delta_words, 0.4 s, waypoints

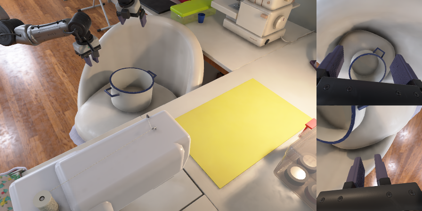R -292 617 870, 5 100 6, -72 8 -69, 23. L -115 522 1043, 17 95 27, 93 -7 -35, 94. Base. Camera 1397, 0 72 69, 100 0 0

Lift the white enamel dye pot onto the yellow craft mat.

R right 0 tipaway 0 L away 1 B594499498
